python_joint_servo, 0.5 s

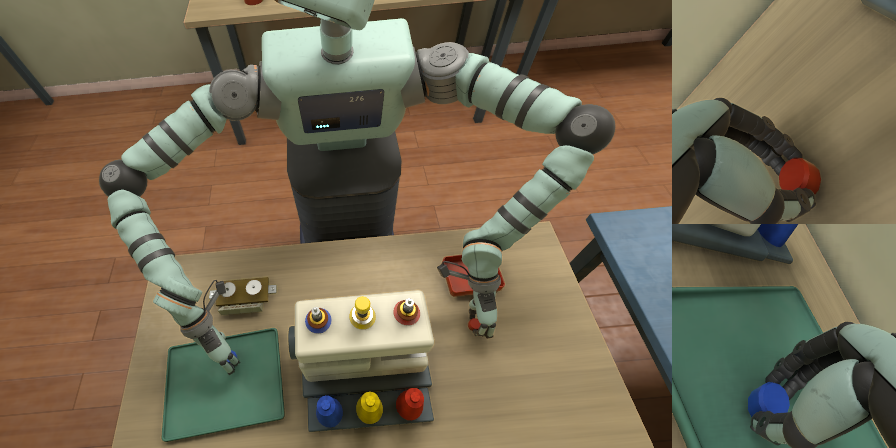R joints 54 70 -57 92 86 -44 16, 573 -304 29, 0 -1 -100, 87 50 -1, 20, tips 13 23 104, 20 55 105, 5 56 105. L joints 95 66 -117 108 47 -55 124, 543 266 16, 0 0 -100, -98 -18 0, 20, tips 12 -23 104, 20 -55 105, 5 -55 105. Torso joints 185. Base. Camera 817 -31 903, -55 -1 -83, 7 100 -6
right.servo_j([0.935, 1.228, -0.991, 1.603, 1.498, -0.764, 0.279])
right.gripper.move(0.020)
right.move_thumb(0.013, 0.023, 0.104)
right.move_index(0.020, 0.055, 0.105)
right.move_middle(0.005, 0.056, 0.105)
left.servo_j([1.658, 1.144, -2.038, 1.881, 0.821, -0.955, 2.156])
left.gripper.move(0.020)
left.move_thumb(0.012, -0.023, 0.104)
left.move_index(0.020, -0.055, 0.105)
left.move_middle(0.005, -0.055, 0.105)
torso.move(0.185)
base.move(0.000, 0.000, 0.000)

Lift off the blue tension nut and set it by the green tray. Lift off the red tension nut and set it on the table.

right.servo_j([0.923, 1.212, -0.993, 1.585, 1.490, -0.747, 0.260])
right.gripper.move(0.005)
right.move_thumb(0.013, 0.037, 0.100)
right.move_index(0.019, 0.048, 0.103)
right.move_middle(0.005, 0.049, 0.103)
left.servo_j([1.658, 1.144, -2.038, 1.879, 0.817, -0.947, 2.147])
left.gripper.move(0.005)
left.move_thumb(0.014, -0.036, 0.100)
left.move_index(0.018, -0.046, 0.102)
left.move_middle(0.005, -0.050, 0.104)
